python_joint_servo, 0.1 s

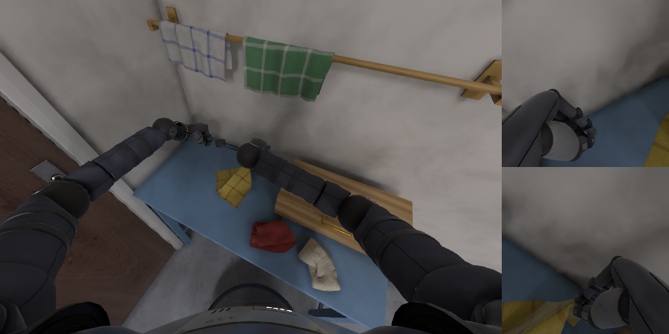R joints 46 9 -64 82 -1 -83 84, 620 -8 148, 21 6 -98, 91 -37 17, 0, tips 15 36 126, 20 49 125, 4 48 125, -13 47 122, -27 49 110. L joints 55 34 -63 66 67 -37 4, 699 183 146, 10 -19 -98, -91 37 -16, 0, tips 14 -43 123, 22 -52 126, 4 -49 125, -12 -51 121, -28 -53 110. Torso joints 776. Base. Head 0 52. Camera 126 0 720, 61 0 -79, 0 -100 0
right.servo_j([0.802, 0.152, -1.120, 1.438, -0.022, -1.449, 1.470])
right.gripper.move(0.000)
right.move_thumb(0.015, 0.036, 0.126)
right.move_index(0.020, 0.049, 0.125)
right.move_middle(0.004, 0.048, 0.125)
right.move_ring(-0.013, 0.047, 0.122)
right.move_little(-0.027, 0.049, 0.110)
left.servo_j([0.964, 0.597, -1.103, 1.156, 1.168, -0.639, 0.073])
left.gripper.move(0.000)
left.move_thumb(0.014, -0.043, 0.123)
left.move_index(0.022, -0.052, 0.126)
left.move_middle(0.004, -0.049, 0.125)
left.move_ring(-0.012, -0.051, 0.121)
left.move_little(-0.028, -0.053, 0.110)
torso.move(0.776)
base.move(0.000, 0.000, 0.000)
head.move(0.000, 0.909)

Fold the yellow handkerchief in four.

right.servo_j([0.801, 0.153, -1.119, 1.437, -0.025, -1.446, 1.473])
right.move_thumb(0.017, 0.056, 0.119)
right.move_index(0.020, 0.040, 0.121)
right.move_middle(0.005, 0.044, 0.123)
left.servo_j([0.966, 0.591, -1.103, 1.149, 1.166, -0.637, 0.073])
left.move_thumb(0.014, -0.046, 0.122)
left.move_index(0.022, -0.049, 0.125)
